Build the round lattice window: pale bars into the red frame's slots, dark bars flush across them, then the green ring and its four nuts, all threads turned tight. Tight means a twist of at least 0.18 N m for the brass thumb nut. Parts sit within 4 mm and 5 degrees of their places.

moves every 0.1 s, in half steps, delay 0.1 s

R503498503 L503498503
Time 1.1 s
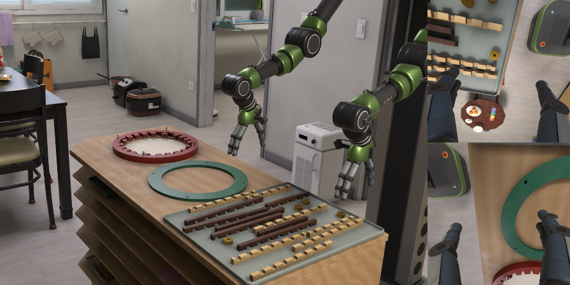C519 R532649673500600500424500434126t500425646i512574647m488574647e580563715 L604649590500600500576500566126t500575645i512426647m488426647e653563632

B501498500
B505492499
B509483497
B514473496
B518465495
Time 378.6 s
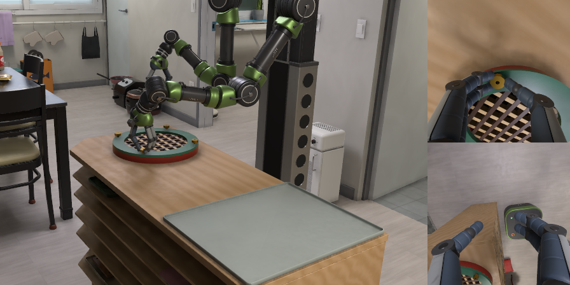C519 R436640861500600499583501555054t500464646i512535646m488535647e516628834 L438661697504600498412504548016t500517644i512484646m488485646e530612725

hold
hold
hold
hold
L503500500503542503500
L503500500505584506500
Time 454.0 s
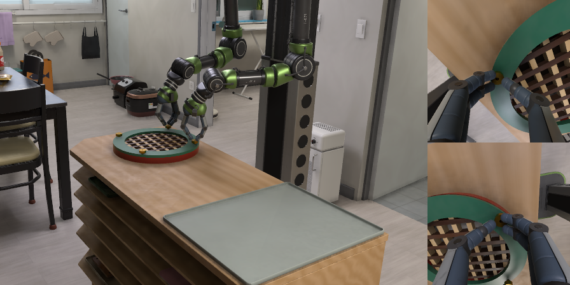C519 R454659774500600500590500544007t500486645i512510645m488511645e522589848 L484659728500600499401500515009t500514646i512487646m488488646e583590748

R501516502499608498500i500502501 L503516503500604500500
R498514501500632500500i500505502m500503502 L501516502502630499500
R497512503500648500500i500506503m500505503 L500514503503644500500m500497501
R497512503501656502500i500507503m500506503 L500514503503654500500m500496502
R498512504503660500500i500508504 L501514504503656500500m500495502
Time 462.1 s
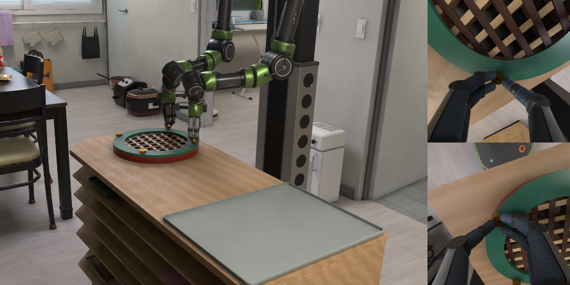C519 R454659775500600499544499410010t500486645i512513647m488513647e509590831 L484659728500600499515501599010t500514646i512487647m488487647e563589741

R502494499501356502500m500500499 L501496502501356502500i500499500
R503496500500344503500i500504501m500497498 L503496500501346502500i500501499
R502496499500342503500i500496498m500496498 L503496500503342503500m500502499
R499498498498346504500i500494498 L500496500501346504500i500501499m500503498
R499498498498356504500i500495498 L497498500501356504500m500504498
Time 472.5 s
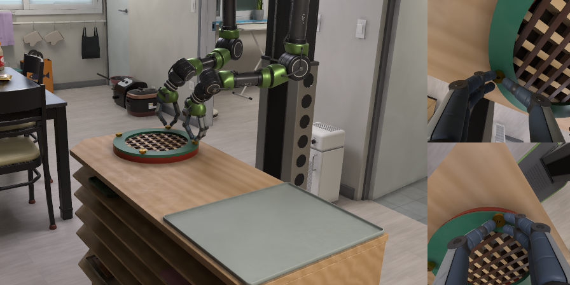C519 R454659774502600501598498521012t500486645i512515647m488514647e521589847 L484659728502600500407502538010t500514645i512487646m488487647e582590748

R497514497497450505500 L497512500498450504500
R498516501497510503500 L501516502500510503500
R500518503498562501500 L503516503500562500500
R498518504499602498500i500498501 L501518504500602500500
R496516501500630500500 L500516503502630499500i500499501m500498501
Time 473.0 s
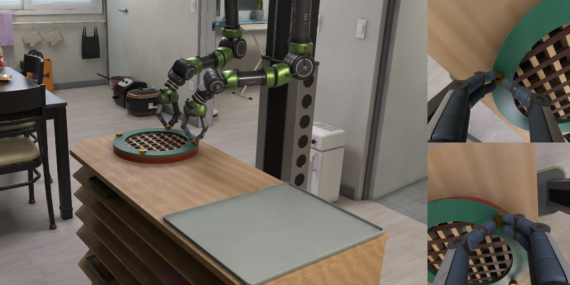C519 R454660774501600500594500534010t500486645i512512645m488513647e521589847 L484659728500600499403500526008t500514645i512488645m488490645e581590748

R496516501500648500500 L498516504502648499500i500498502m500496502
R497514503501658502500 L498514504503658500500m500495502
R495514504501662502500i500502503 L501514504503662500500
R498514504503662500500 L501514504504662499500m500494503
R497512505503644500500i500503504 L501510504506644498500i500498503
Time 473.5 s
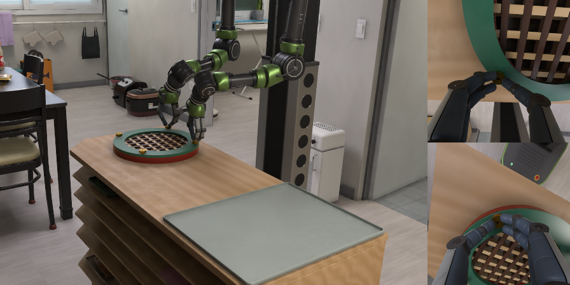C519 R455660774501600498579498439010t500485645i512511645m488513647e512590835 L485659728500600497469503595009t500514645i512488645m488489645e567590743

R498504507504598502500i500504504 L502502506506598498500
R498496507504534502500 L499496506506536498500i500497503m500494503
R497496505504458502500i500505504 L499494506504460499500m500494503
R497496503501400502500 L498494504503400500500
R498496501500364503500i500504502 L500496503501364502500
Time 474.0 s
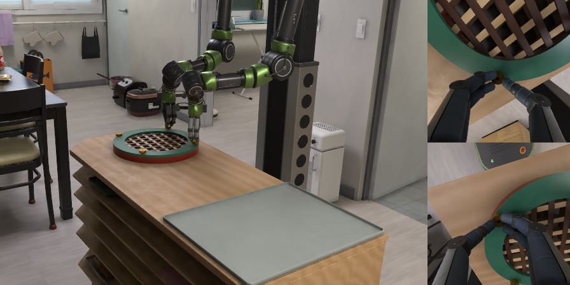C519 R454659774501600499559498419010t500486645i512513648m488513647e510590833 L484659728500600498497502600012t500514645i512486648m488484648e564589742

R501498502500348503500 L500496503503348503500i500499500m500501499
R501498502501344504500i500502500 L501496502503344503500i500501499m500503498
R500496500499346506500i500499498 L500496500503346503500m500504498
R499498498499354506500i500498498 L500496500501354504500i500501499
R497498497497366505500i500498498 L497498500501366504500
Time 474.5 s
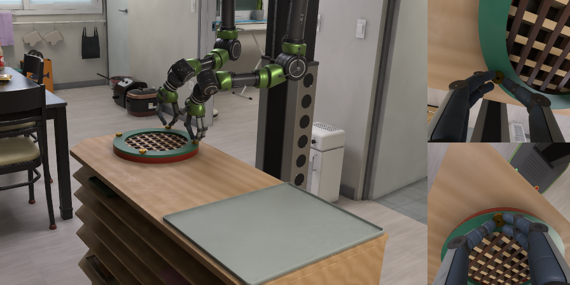C519 R454659774502600501599498510011t500486645i512514647m488513647e519590846 L484659728502600499412502548011t500514645i512487647m488486647e579590747

R497504497497402505500 L496504501499402506500
R497512500 L496512501
R498516501500506503500 L500516503500506503500
R500516503500558500500 L503516503500558500500
R498518504500598500500i500499501 L501518504502600499500
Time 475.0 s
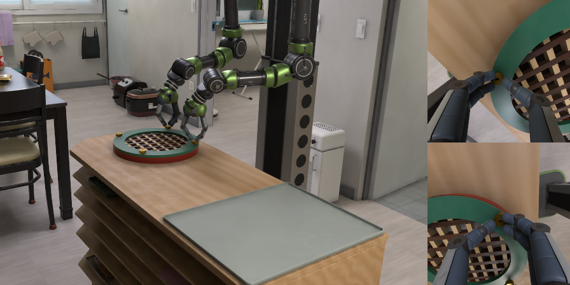C519 R454660774500600500591500540010t500486645i512512645m488513647e522589848 L484659728500600499402500518009t500514645i512487646m488489646e583590748

R497516503500628500500 L500516503502628499500i500500501m500498501
R497514503500646500500 L498516504503646500500
R495514504501656502500i500504504 L499514506503656500500i500499502m500496502
R497514505501660502500 L499514506504660499500
R498514504503662500500i500505505 L501514504504662499500m500495503
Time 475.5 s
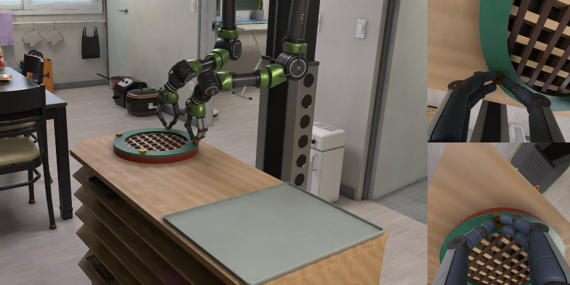C519 R454660774501600499592498460009t500485646i512510644m488513647e514590838 L484659728500600497447503585009t500514645i512488645m488489645e571590744

R499512506503648500500i500506505 L502512506506648498500m500495503
R498504507504604502500i500507505 L502504506506604498500t500499500m500494503
R498498507504544502500t500502500i500508505 L501496507506544498500i500498503
R497494505504466502500i500509505 L499494506504466499500m500494503
R498494504501406502500i500509504 L499494506504406499500m500494503
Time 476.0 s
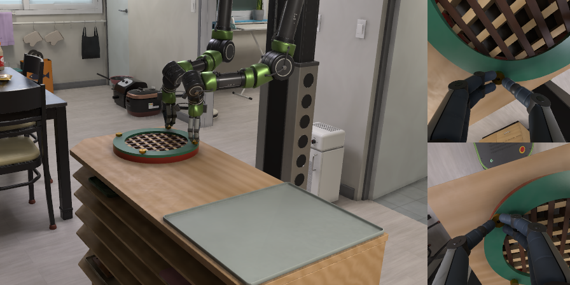C519 R454659775501600499542498409009t500486646i512510646m488513647e509590831 L484659728500600498517502598009t500514645i512487647m488487647e562589741

R498496501501366502500i500509503 L500494503504366502500t500501500m500498501
R501498502501348504500 L501496504504350502500m500502499
R503500500501342504500t500499500i500505501 L501496502503344503500i500498501m500504498
R500496500499344506500i500497498 L500496500503344503500i500499499
R499496498499354506500i500495497 L497496500501352504500i500500498
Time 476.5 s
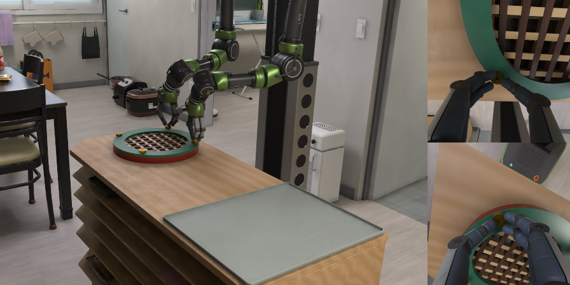C519 R454659774502600500597498478013t500486646i512519650m488513647e517590844 L484659728502600499433502574011t500514645i512486648m488486647e577590746

R499498498497364505500 L497498500501364504500i500501498
R497504500497398505500i500497499 L496504501499398506500
R497512500 L497512503
R498516501500500503500 L500516503500500503500
R498514501500554500500i500497499 L503516503500554500500
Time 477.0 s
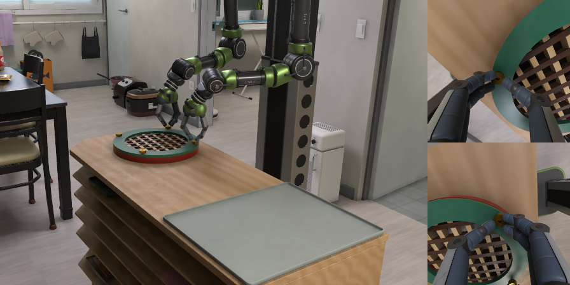C519 R454660774500600500587500549012t500486646i512516648m488513647e523589849 L484659727500600499400500509011t500515645i512487646m488487646e583590748

R500514503500594500500 L503516503500594500500
R497512503500626500500t500501500 L501516504502626499500i500499501
R497512503501644502500 L500514503503644500500m500497502
R498510504501656502500i500498499 L498514504503656500500i500498502
R498510504503660500500i500498499 L501514504506660501500m500496503
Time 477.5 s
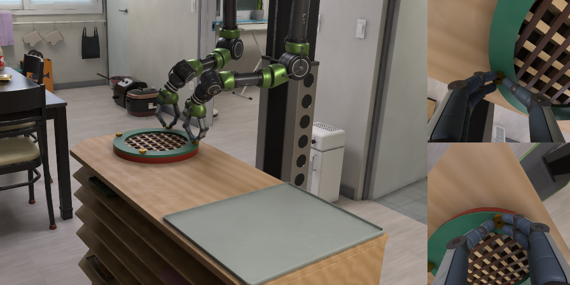C519 R454660774501600499598499482012t500484646i512514646m488512646e516590841 L484660728501600498429502570009t500515645i512488645m488490645e574590745

R501510504503662500500t500503499i500498500m500501500 L501514504506662501500t500499500i500498503m500495503
R501506504503650500500 L502512506507650499500
R501498504504608499500t500504499 L502504506506608498500
R500492503504550499500t500503499i500499500 L502496506506552498500i500497503m500495503
R500490503503472500500t500505498i500497499m500497499 L499494506504474499500i500497503m500495503
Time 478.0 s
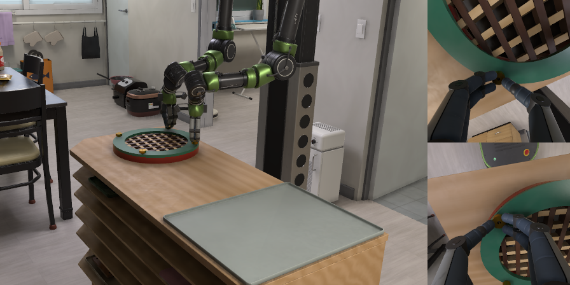C519 R454660775500600499541499409012t500485645i512514647m488513646e508590830 L484659728500600498518502598009t500514645i512488646m488488646e561589741

R498488501501410502500t500505498i500496498m500496499 L499494506503410500500m500495503
R500490500500368503500 L498494504503368503500i500496502m500499500
R501492502500350503500 L501496504503350503500m500502498
R500496500500344503500t500497502i500499500m500503501 L501496502503344503500m500503498
R500498500501344504500 L498496501503344503500i500501499
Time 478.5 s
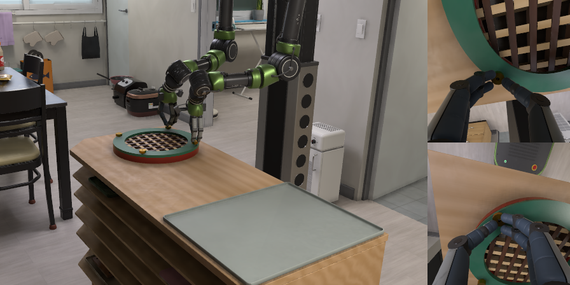C519 R454659774502600499590498455004t500490644i512511645m488510645e515590841 L484659728501600498452502588011t500514645i512485649m488485647e573590745

R499498498499354506500 L497498500503352503500i500502498
R499498498498362504500 L496498501501362504500
R497498497498394504500t500499500 L496496501501394507500
R496496498497434505500 L497496503501436507500
hold
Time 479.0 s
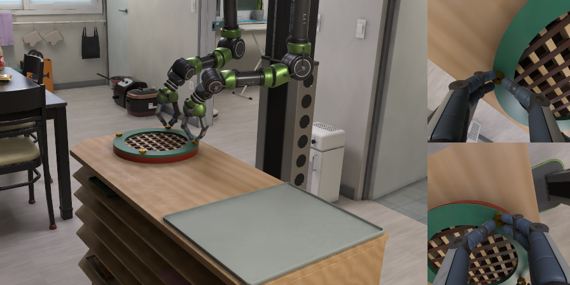C519 R454659774501600501589499545009t500486646i512512646m488513646e522589848 L484658727501600500401501514010t500514645i512487647m488486647e583590748

hold
hold
hold
R504508502 L501508502
R504516502502506499500 L503516500499504498500
